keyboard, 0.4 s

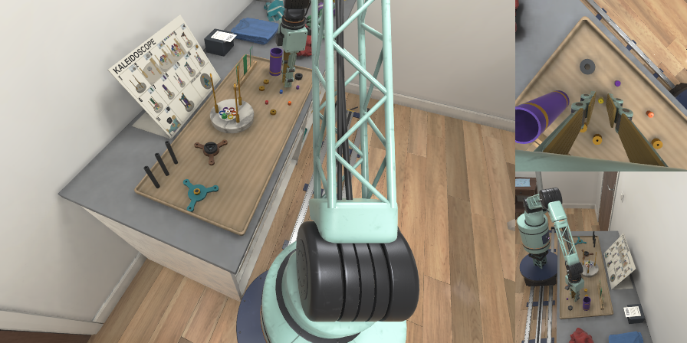R 134 681 992, 0 100 1, 22 1 -98, 29. Base. Camera 718, 0 82 57, 100 0 0

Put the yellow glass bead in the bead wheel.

> f1 x19
